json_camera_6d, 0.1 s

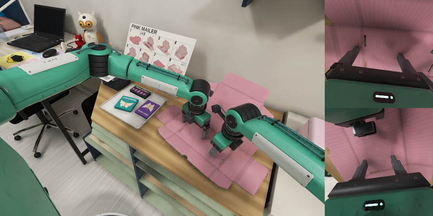R 215 154 629, -6 61 79, 81 -44 40, 64. L 137 88 715, 6 68 73, 61 56 -56, 104. Base. Camera 575, 1 -72 -70
{"right": {"position": [0.215, 0.154, 0.629], "rotation": [-0.590, -0.660, 0.465, 0.805, -0.440, 0.398], "gripper": 0.064}, "left": {"position": [0.137, 0.088, 0.715], "rotation": [0.792, -0.480, 0.378, 0.608, 0.559, -0.564], "gripper": 0.104}, "base": [0.000, 0.000, 0.000]}

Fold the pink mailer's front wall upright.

{"right": {"position": [0.203, 0.154, 0.614], "rotation": [-0.605, -0.650, 0.460, 0.794, -0.454, 0.403], "gripper": 0.064}, "left": {"position": [0.135, 0.100, 0.724], "rotation": [0.799, -0.470, 0.375, 0.598, 0.561, -0.572], "gripper": 0.104}, "base": [0.000, 0.000, 0.000]}
